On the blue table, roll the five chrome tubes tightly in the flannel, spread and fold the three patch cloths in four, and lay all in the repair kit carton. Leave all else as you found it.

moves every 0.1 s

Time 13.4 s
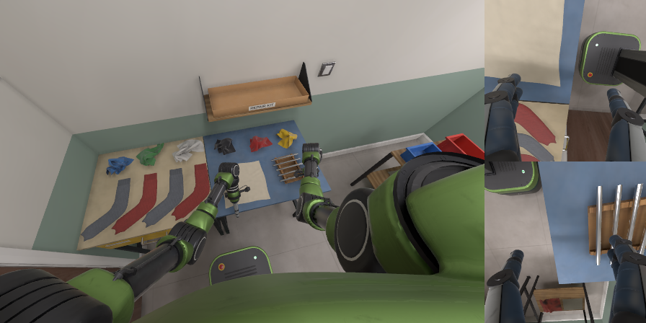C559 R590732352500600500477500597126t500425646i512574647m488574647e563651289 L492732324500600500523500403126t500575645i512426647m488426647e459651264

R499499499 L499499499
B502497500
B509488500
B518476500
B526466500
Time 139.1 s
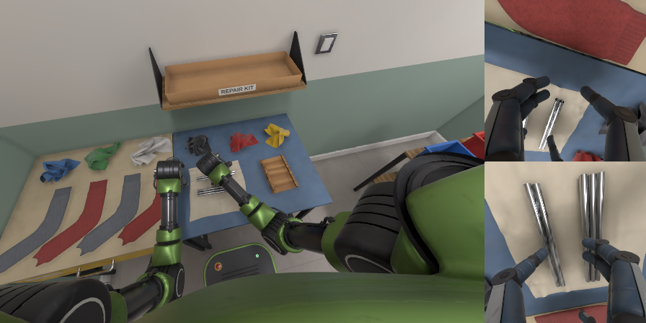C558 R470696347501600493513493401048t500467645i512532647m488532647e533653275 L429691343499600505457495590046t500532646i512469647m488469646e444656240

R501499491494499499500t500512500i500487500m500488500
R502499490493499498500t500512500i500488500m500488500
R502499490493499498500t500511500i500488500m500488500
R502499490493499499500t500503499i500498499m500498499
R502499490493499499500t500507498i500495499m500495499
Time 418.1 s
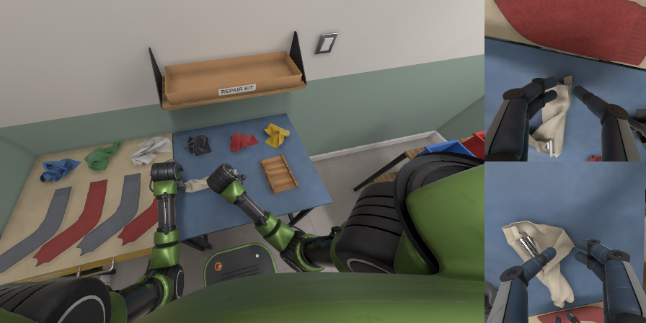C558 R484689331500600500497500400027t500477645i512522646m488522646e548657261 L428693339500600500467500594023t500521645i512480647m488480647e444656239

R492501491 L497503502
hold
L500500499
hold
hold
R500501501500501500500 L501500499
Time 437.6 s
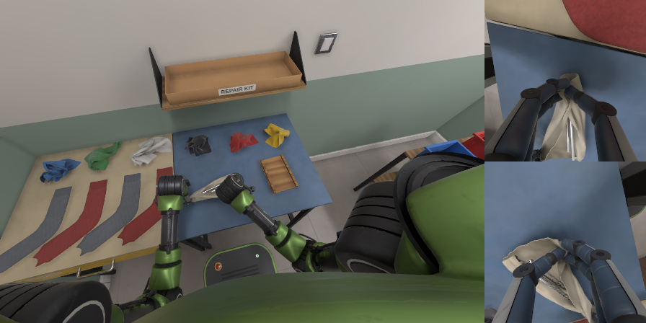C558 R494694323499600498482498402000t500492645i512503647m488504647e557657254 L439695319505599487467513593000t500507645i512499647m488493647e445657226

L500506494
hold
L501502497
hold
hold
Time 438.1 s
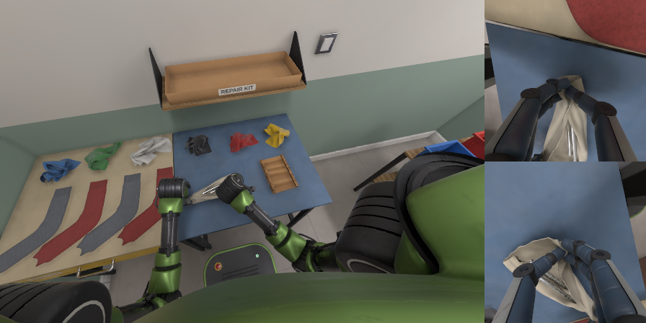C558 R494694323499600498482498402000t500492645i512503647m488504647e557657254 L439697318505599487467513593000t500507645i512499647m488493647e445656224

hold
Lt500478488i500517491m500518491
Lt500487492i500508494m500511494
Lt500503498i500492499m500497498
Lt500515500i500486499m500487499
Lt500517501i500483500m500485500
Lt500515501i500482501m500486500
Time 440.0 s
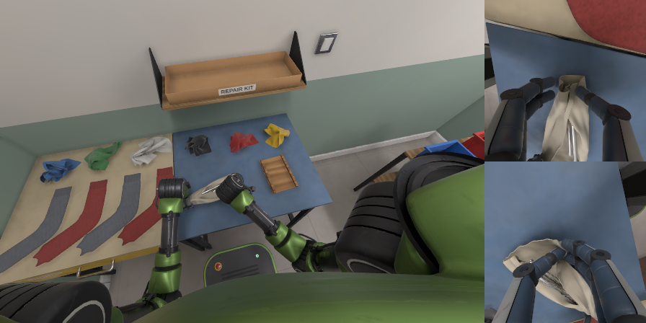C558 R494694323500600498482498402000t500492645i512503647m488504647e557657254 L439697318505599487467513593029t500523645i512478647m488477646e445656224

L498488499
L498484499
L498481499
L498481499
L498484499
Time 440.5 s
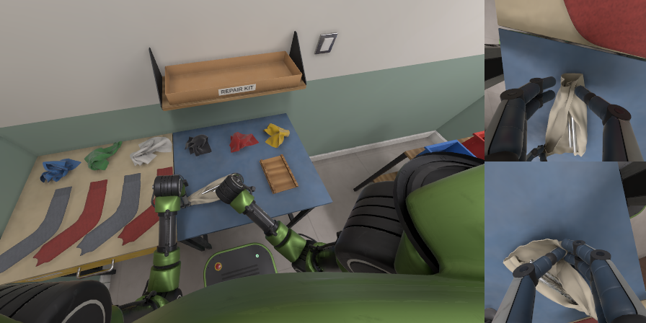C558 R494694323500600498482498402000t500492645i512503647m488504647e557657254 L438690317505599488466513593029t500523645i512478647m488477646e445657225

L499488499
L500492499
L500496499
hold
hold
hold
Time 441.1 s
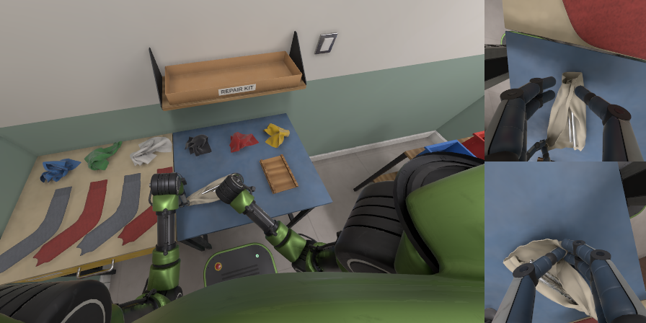C558 R494694323500600498482498402000t500492645i512503647m488504647e557657254 L437687317505599487467513593029t500523645i512478647m488477646e445657226

hold
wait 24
R500497500 L502499500501500500500
R500493501500499500500 L503499501502500501500
R500488503501497500500 L505498501
R500484505501496500500 L507497502503500501500
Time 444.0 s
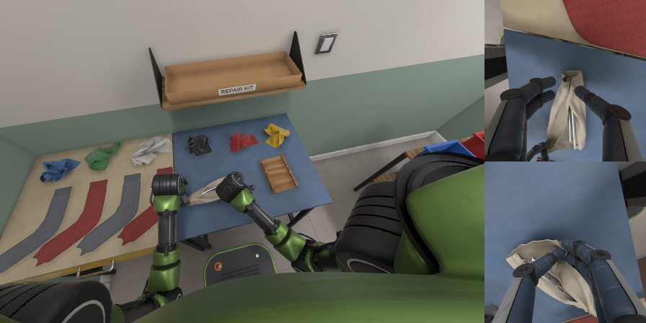C558 R494692324500600498483498401000t500492645i512503647m488504647e556657254 L438687318504599489467512593029t500523645i512478647m488477646e445657226

R499481506501495500500 L509496503504500501500
R499479507501495500500 L509496504505500502500
R499478507501494500500 L510496504505500502500
R500477507501494500500 L509496503505500502500
R500478506500494500500 L509497503504500501500
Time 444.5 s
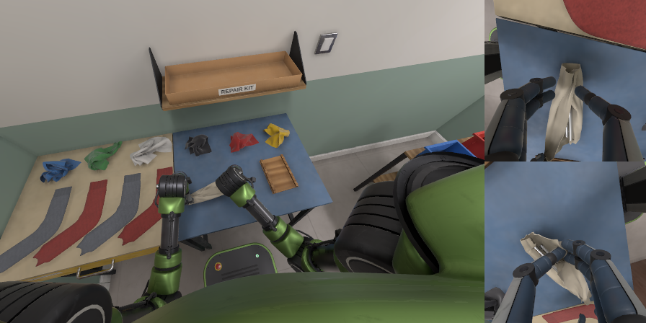C558 R494683328500600500492500400000t500492645i512503647m488504647e553657256 L442685320501600496466504594029t500523645i512478647m488477646e445656224

R499480506500495500500 L509497503504500501500
R499484505501496500500 L507497502503500501500
R500488503 L506498501
hold
R500496500500499500500 L502499500501500500500
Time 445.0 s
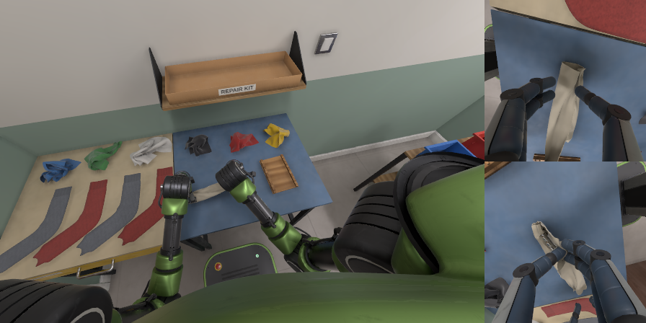C558 R493677329500600500497500400000t500492645i512503647m488504647e551657258 L444685321500600499466501594029t500523645i512478647m488477646e444656223

hold
hold
hold
hold
hold
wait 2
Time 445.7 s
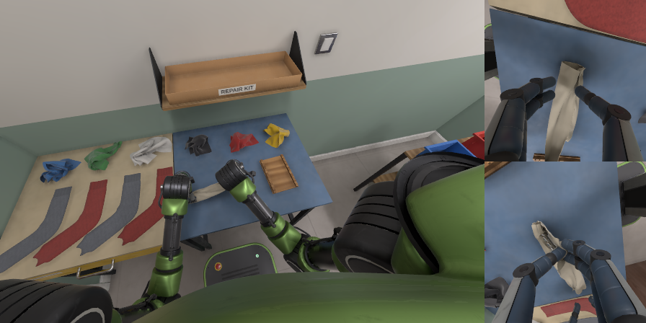C558 R493677329500600500497500400000t500492645i512503647m488504647e551657259 L445685321500600500466500594029t500523645i512478647m488477646e444656223

hold
L499502501
L497504503
L494508507
L493511509
L493515510
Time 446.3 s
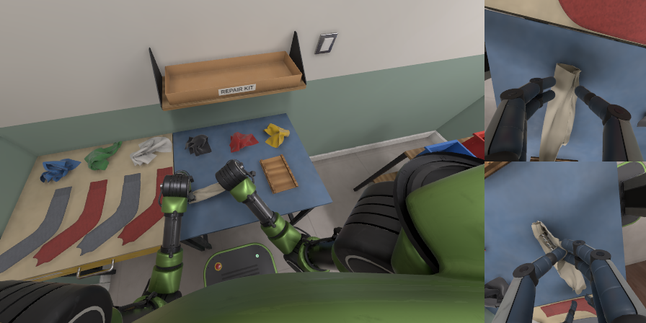C558 R493677330500600500497500400000t500492645i512503647m488504647e551657259 L442688324500600500466501594029t500523645i512478647m488477646e445656224

L495518508
L497519506
L498519503
L499515501
L500511500
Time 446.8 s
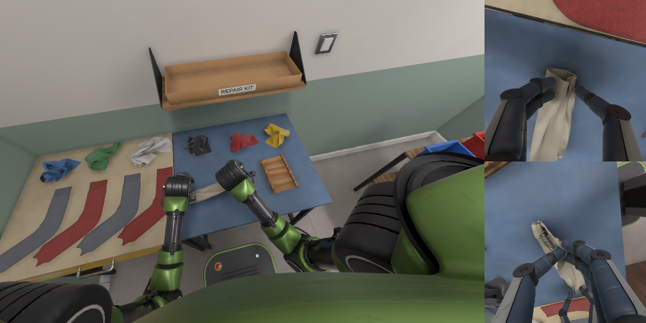C558 R493677329500600500497500400000t500492645i512503647m488504647e551657258 L441696326500600499466501594029t500523645i512478647m488477646e445657225

L501506500
L501503500
hold
hold
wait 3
L500499499t500495500i500505500m500504500
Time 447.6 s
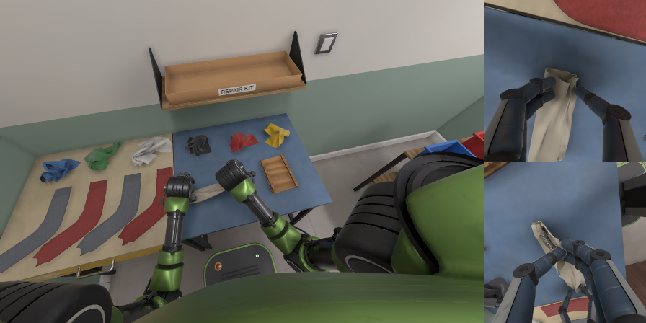C558 R493677329500600500497500400000t500492645i512503647m488504647e551657259 L441697326500600500466500594029t500523645i512478647m488477646e445657225

hold
Li500506500
Lt500495500i500506499m500504500
Lt500495500i500506499m500504500
Li500505500
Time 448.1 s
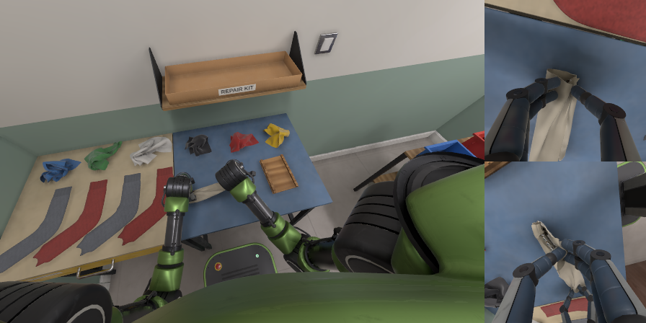C558 R493677329500600500497500400000t500492645i512503647m488504647e551657259 L441697326500600500466500594017t500517645i512484646m488482646e445657225

Lt500495500i500504500m500504500
Lt500495500i500504500m500504500
Li500505500m500504500
Lt500495500m500504500
Lt500495500i500504500m500504500
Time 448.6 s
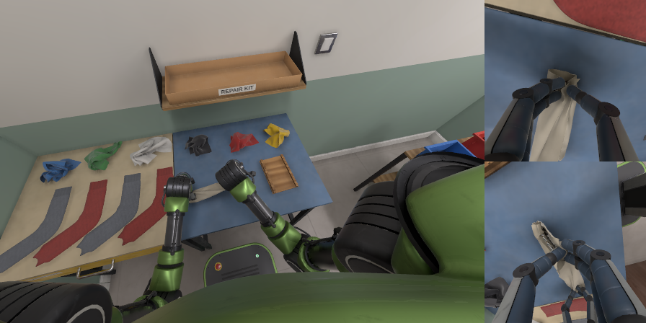C558 R493677329500600500497500400000t500492645i512503647m488504647e551657259 L441697326500600500466500594003t500510645i512491647m488488646e445657225

Lt500495500i500505500m500504500
Lt500495500i500505500m500505500
Lt500495500i500505500m500505500
Lt500494500i500506500m500505500
Lt500495499i500506499m500506499
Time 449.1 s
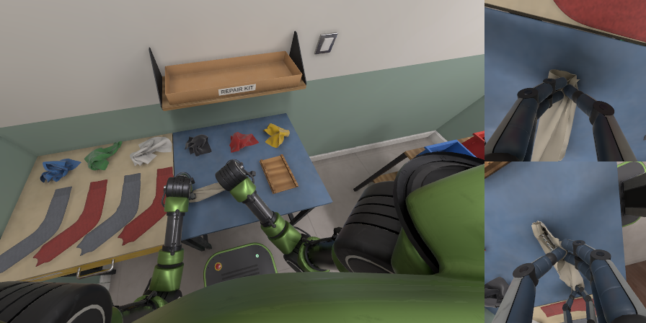C558 R493677329500600500497500400000t500492645i512503647m488504647e551657259 L441697326500600500466500594000t500506647i512494648m488491647e445657225

Lt500498498m500507499
Lt500498498i500505498m500508499
Lt500492497i500507497m500504498
Lt500484493i500512494m500509495
Lt500476488i500518491m500514492
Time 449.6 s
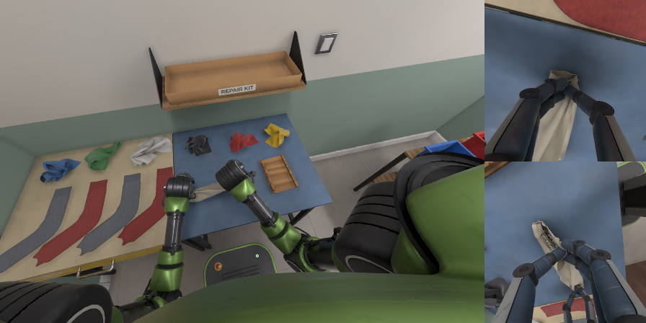C558 R493677329500600500497500400000t500492645i512503647m488504647e551657259 L441697326500600500466500594000t500506647i512496648m488494648e445657225

Lt500475485i500520489m500518490
hold
hold
hold
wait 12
R501500499 L500497499
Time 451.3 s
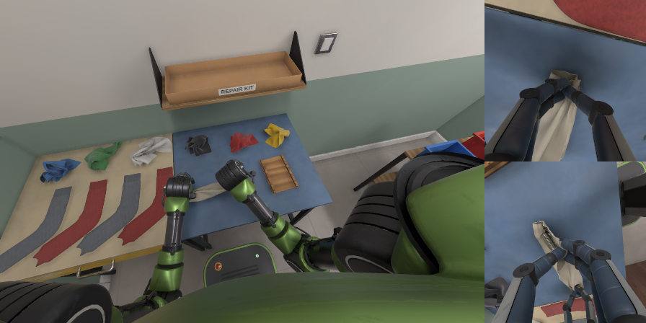C558 R493677329500600500497500400000t500492645i512503647m488504647e551657259 L441697326500600500466500594000t500504646i512497648m488494647e445657225

L499494498
L498489497
R502500499 L497485495
R502500498 L497483493
R502501498 L498483491
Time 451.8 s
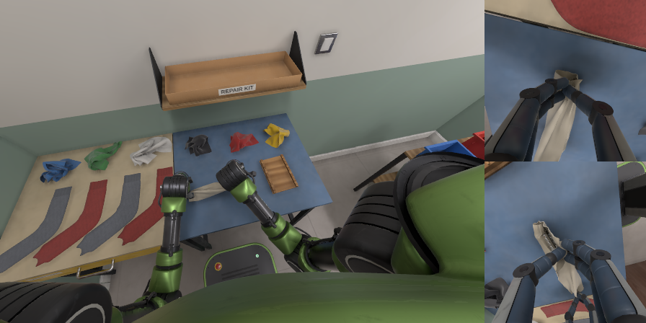C558 R494677329500600500497500400000t500492645i512503647m488504647e551657258 L440692324500600500466500594000t500504646i512497648m488494647e445656224

R502501498 L498483488
R502502498 L499485486
R502502497 L500487484
R502502497 L501490484
R502502498 L501493486
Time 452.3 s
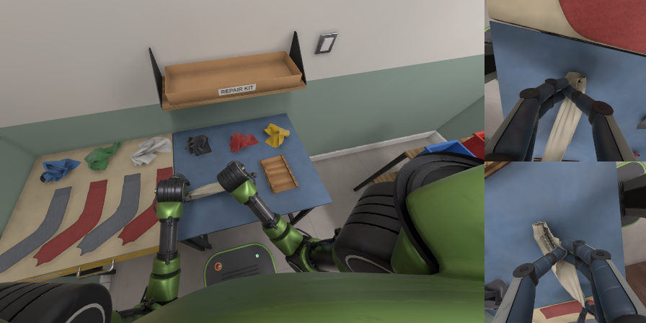C558 R494678329500600500497500400000t500492645i512503647m488504647e552657257 L440686319500600500466500594000t500504646i512497648m488494647e445656220

L501496489
R501501499
hold
L500499499
hold
hold
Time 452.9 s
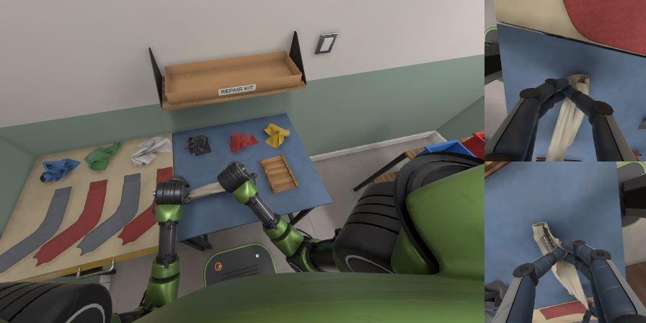C558 R495679329500600500497500400000t500492645i512503647m488504647e553657257 L440685317500600500466500594000t500504646i512497648m488494647e445656218

hold
hold
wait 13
R500498501 L500497499
R500497503 L500495500
R499495505 L500493501
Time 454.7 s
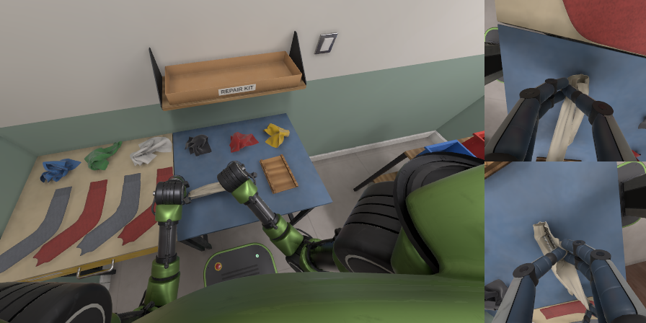C558 R494678329500600500497500400000t500492645i512503647m488504647e552657257 L440685317500600500466500594000t500504646i512497648m488494647e445656218

R499494507 L499491502
R499492509 L499489503
R499491511 L499487503
R499491511 L499487503
R499493510 L499488502
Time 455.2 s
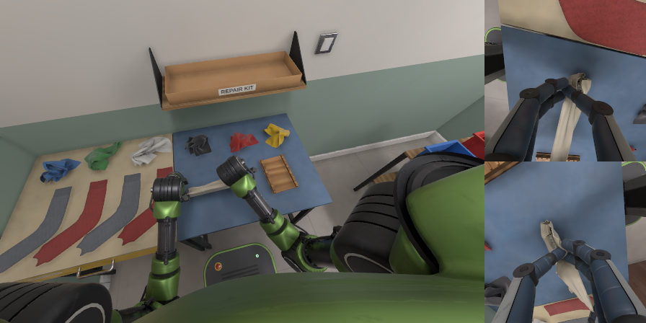C558 R494676333500600500497500400000t500492645i512503647m488504647e549657261 L439680318500600500466500594000t500504646i512497648m488494647e445656221

R499494508 L499490502
R500495505 L500493501
R500497503 L500496500
R500498501 L500498499
hold
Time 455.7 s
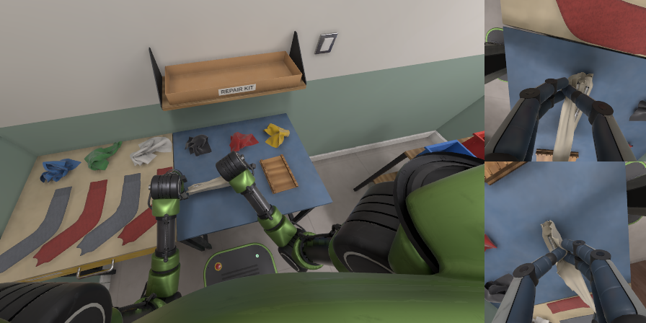C558 R493674336500600500497500400000t500492645i512503647m488504647e547656263 L439678319500600500466500594000t500504646i512497648m488494647e445656223

hold
hold
hold
hold
hold
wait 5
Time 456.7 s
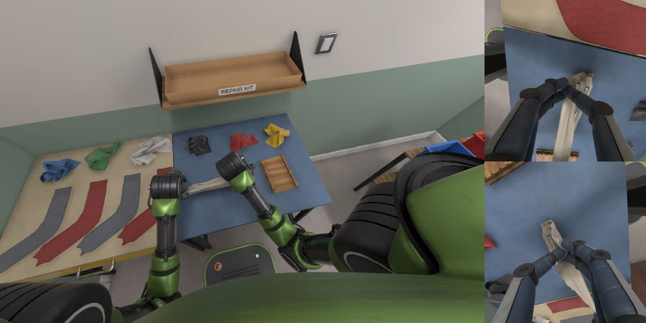C558 R493674336500600500497500400000t500492645i512503647m488504647e547656263 L439678319500600500466500594000t500504646i512497648m488494647e445656223

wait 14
L500499500
R501499500 L500499502
R500499502 L499498504
R500498503 L498498506
R499498503 L498498507
R500498503 L498498508
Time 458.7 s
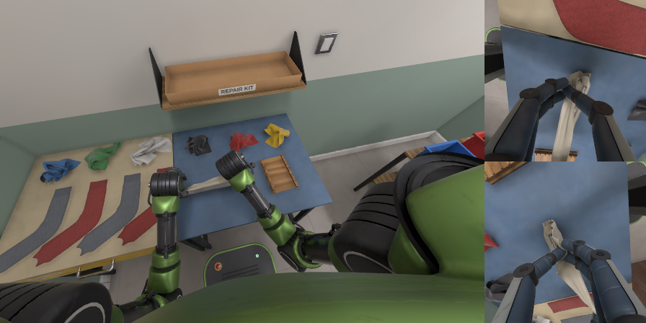C558 R493673337500600500497500400000t500492645i512503647m488504647e546656264 L439677321500600500466500594000t500504646i512497648m488494647e445657226

R500499503 L498498508
R500498504 L498498508
R499498504 L498498508
R499498503 L498498508
R500499502 L499499506
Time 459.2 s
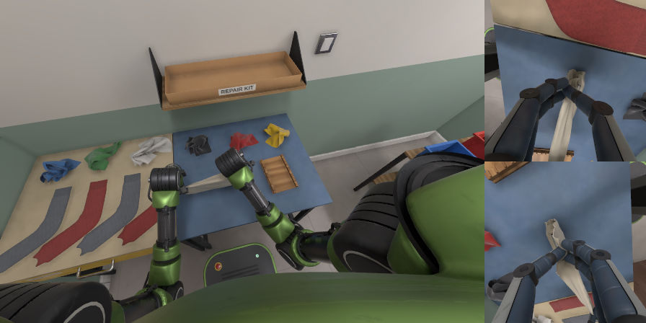C558 R493673339500600500497500400000t500492645i512503647m488504647e545656265 L438677325500600500466500594000t500504646i512497648m488494647e445657230

R500499502 L499499504
hold
hold
hold
R501499499
hold
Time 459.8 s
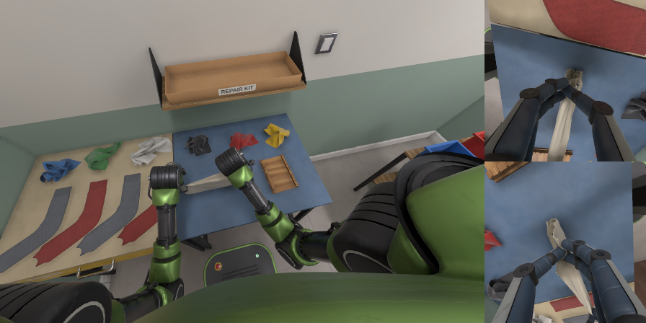C558 R492673340500600500497500400000t500492645i512503647m488504647e545656265 L437677326500600500466500594000t500504646i512497648m488494647e445657231

hold
hold
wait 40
R500499500500500501500 L500499500500500499500
R501499501500499503500 L499499501501500497500
R501499502499498506500 L499499502501500494500
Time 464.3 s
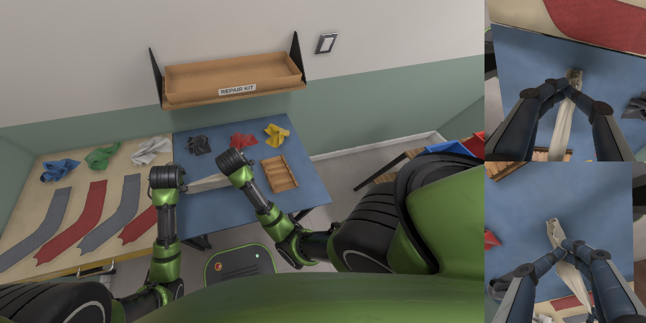C558 R492673340498600500498500400000t500492645i512503647m488504647e545656265 L437677326502600500466501594000t500504646i512497648m488494647e445657232

R501500503499497508500 L498499503502500492500
R500499504498497510500 L498499504502500491500
R501499505498497511500 L497500505503500490500
R501499505498497511500 L497500505503500489500
R501500505498496511500 L497499505503500489500
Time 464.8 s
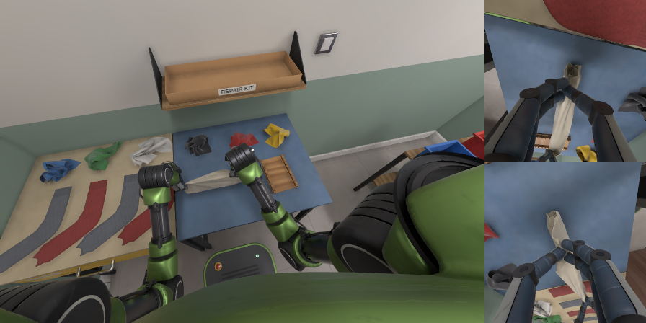C558 R492673342484599497502497400000t500492645i512503647m488504647e547656264 L437677329516599503467502594000t500504646i512497648m488494647e445657232

R501500505499496511500 L497499505503500489500
R501500505499497511500 L497499505503500489500
R500499505499497511500 L498500505503500489500
R500499504498497510500 L498499504503500490500
R500500503498497508500 L498499503502500492500
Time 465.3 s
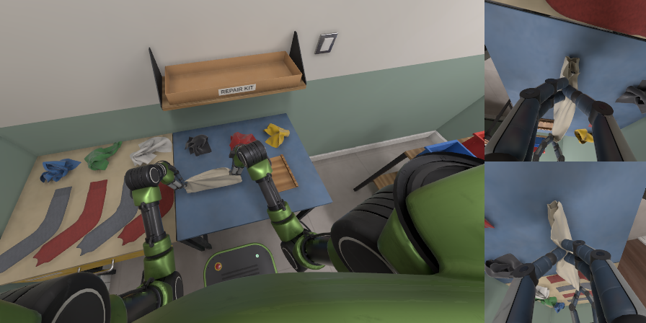C558 R492673344470595494508496400000t500492645i512503647m488504647e549657263 L436677331530595507467504594000t500504646i512497648m488494647e444657234

R501500502499498506500 L498499502502500494500
Rt500522488
R501499500500500502500 L500499500
hold
hold
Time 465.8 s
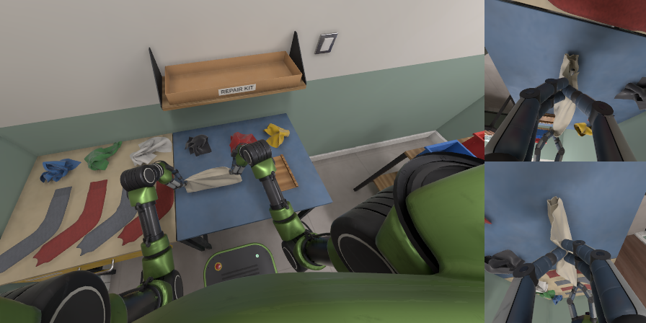C558 R492673345463593492510495401000t500492645i512503647m488504647e550657262 L435676332537593509467504594000t500504646i512497648m488494647e444657234

hold
hold
hold
hold
hold
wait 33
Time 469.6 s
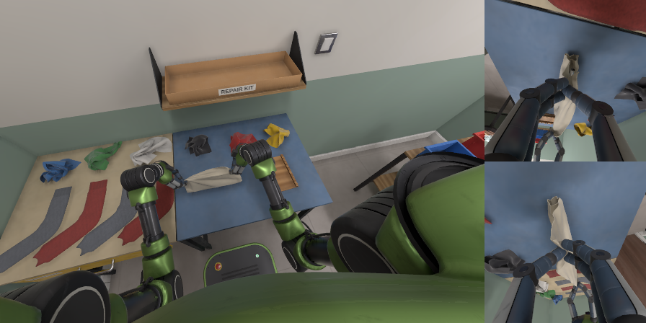C558 R492673345463593492510495401000t500492645i512503647m488504647e550657262 L435676332536593509467504594000t500504646i512497648m488494647e444657234

hold
hold
hold
hold
hold
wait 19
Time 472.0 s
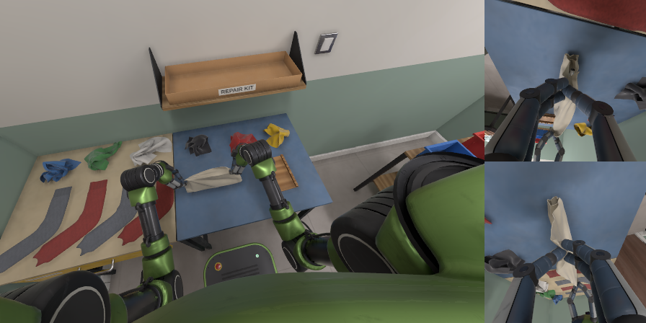C558 R492673345463593492510495401000t500492645i512503647m488504647e550657262 L435676332536593509467504594000t500504646i512497648m488494647e444657234

hold
hold
hold
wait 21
R500500500 L500499501
R500500502 L499499502
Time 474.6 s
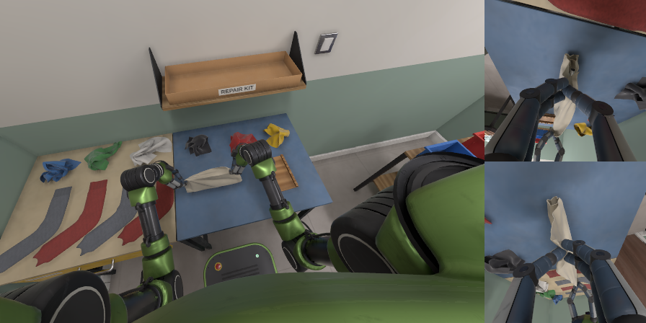C558 R492673345463593492510495401000t500492645i512503647m488504647e550657263 L435676332536593509467504594000t500504646i512497648m488494647e444657234

R499500504 L499500504
R499499506 L499500505
R498499507 L498500507
R498499508 L498500508
R498500509 L498500508
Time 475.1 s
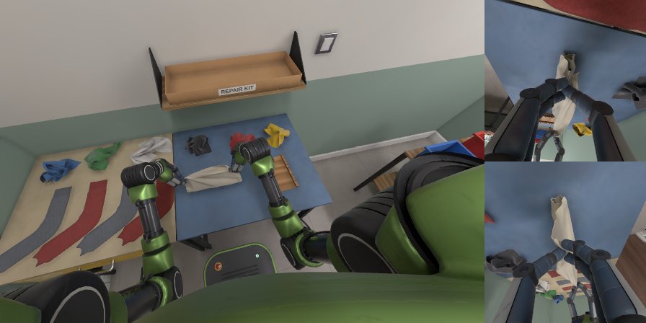C558 R491673348463593492510495401000t500492645i512503647m488504647e548656265 L435677335537593508467504594000t500504646i512497648m488494647e443657237

R498500509 L498500508
R498500509 L498500508
R498500509 L498501508
R498501508 L498501508
R499501507 L498501507
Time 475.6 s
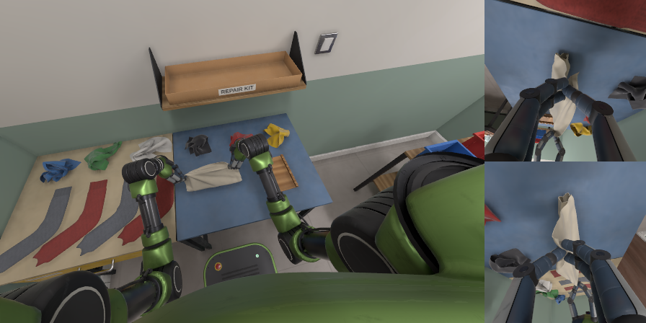C558 R490673352463593492510495401000t500492645i512503647m488504647e547656268 L434677339537593509467504594000t500504646i512497648m488494647e442656240

R499501505 L499501505
R499500504 L499500504
hold
hold
hold
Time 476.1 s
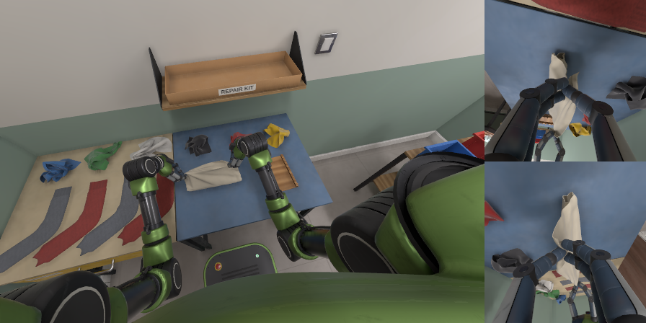C558 R489673354463593492510495401000t500492645i512503647m488504647e546656270 L433678341537593509467504594000t500504646i512497648m488494647e442656242

hold
hold
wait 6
R500500501 L500500500
R500501503500499499500 L500501502500500501500
R499503506501499498500 L500502504499500503500
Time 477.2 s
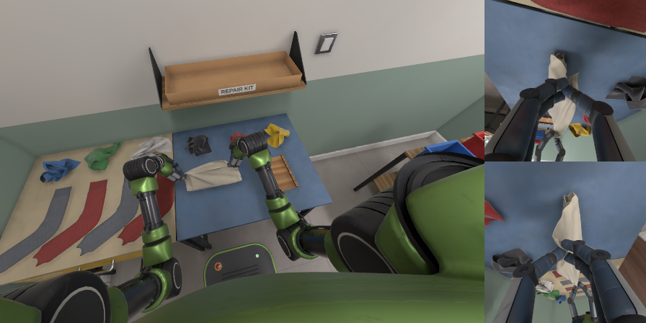C558 R489674355464593491511495401000t500492645i512503647m488504647e546656270 L433678341536593508467504594000t500504646i512497648m488494647e442656242

R498505509501499496500 L500503506499500504500
R497506510502499496500 L499504508499500504500
R497506512502499496500 L499505508499500504500
R497507511502498496500 L499505508499500504500
R497508511502498495500 L499505508499500505500
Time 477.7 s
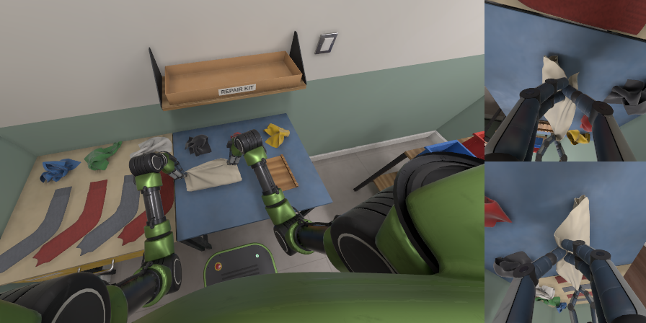C558 R488677360470595493513496401000t500492645i512503647m488504647e544655274 L432680345530595507467504594000t500504646i512497648m488494647e442656245

R497509511502499494500 L499506509499500506500
R497509511502500494500 L499507509499500507500
R497509510502500493500 L499508509499500507500
R497509509502500493500 L499508508499500507500
R497510509503500492500 L499509507499500507500
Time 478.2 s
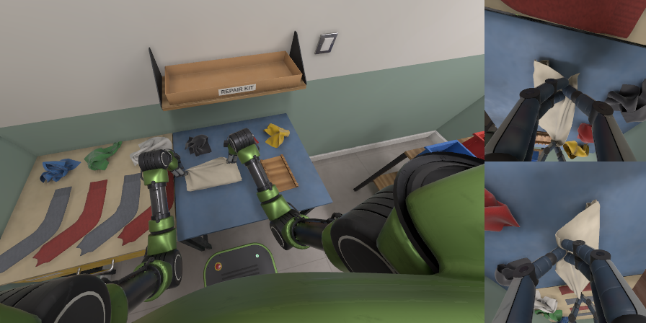C558 R487681365480598495513498401000t500492645i512503647m488504647e541654278 L432684349520598505467502594000t500504646i512497648m488494647e442655248

R498511508503500492500 L499509507498500508500
R498512507502500493500 L499510506498500508500
R498511507502500493500 L500510506498500508500
R498511506502500494500 L500510505499500507500
R498511505502500494500 L500509505499500506500
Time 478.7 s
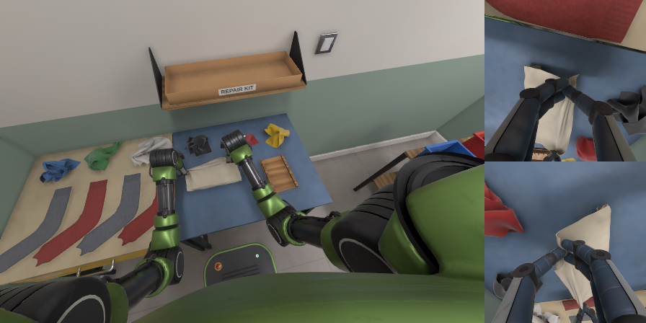C558 R486687368490600498513499401000t500492645i512503647m488504647e538653280 L431689352509600502467501594000t500504646i512497648m488494647e442655251

R499509504501500495500 L499508503499499505500
R500507503501500496500 L500506502
L500503500500500502500
hold
L500500499
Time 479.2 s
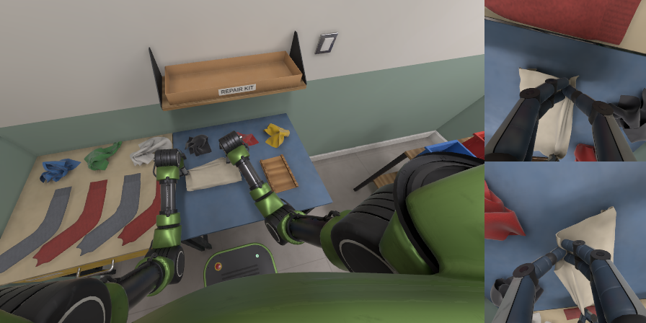C558 R486689369495600499513500401000t500492645i512503647m488504647e537652281 L431691353505600501466501594000t500504646i512497647m488494647e443654252

hold
hold
hold
hold
hold
hold
hold
hold
hold
hold
hold
R500499499
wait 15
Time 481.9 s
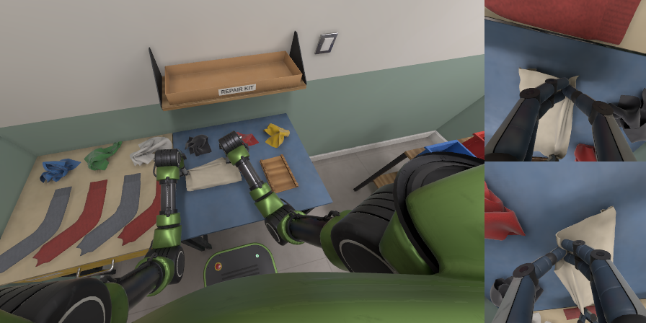C558 R486689369495600499513500401000t500492645i512503647m488504647e537652281 L431691353505600501466501594000t500504646i512497647m488494647e443654252

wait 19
R501501500 L500501499
R501504500501500499500 L500503499500500501500
R500507501501500498500 L500506499499500502500
R500510501501500497500 L501508499499500503500
R500511501501500496500 L501510499499500504500
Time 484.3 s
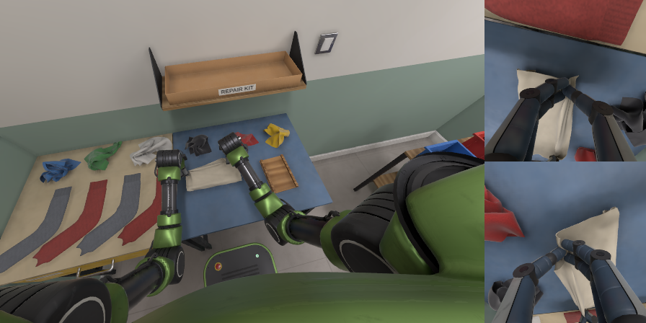C558 R486691369496600499513500401000t500492645i512503647m488504647e536652281 L431693353504600501467501594000t500504646i512497647m488494647e443654252

R501513500 L501511499
R502513499501500498500 L501511498500500502500
R503514498 L500511497
R502513497 L501510496
R502512497 L501509495
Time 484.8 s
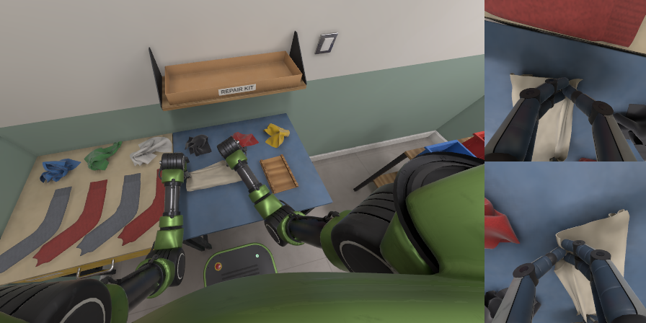C558 R486698369499600500513501401000t500492645i512503647m488504647e537652280 L431698352500600500466500594000t500504646i512497647m488494647e444655250

R502509497 L501508495
R502506497 L501506495
R502503498
hold
hold
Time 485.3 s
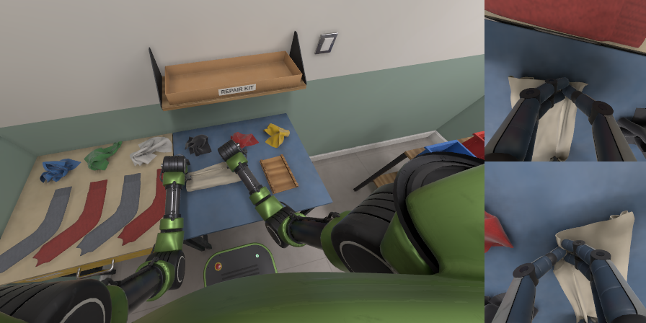C558 R486700369499600501513501401000t500492645i512503647m488504647e537653279 L431701351500600500466500594000t500504646i512497647m488494647e444655249

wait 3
Ri500483491m500484491 Lt500477487m500517492
Rt500513493i500492495m500492495 Lt500487492i500509494m500509495
Rt500498498i500506498m500506498 Lt500504497i500494498m500496498
Rt500488500i500514499m500514500 Lt500515499i500486499m500488499
Rt500486501i500516500m500515500 Lt500517500i500484500m500487500
Lt500515501i500486501m500488501
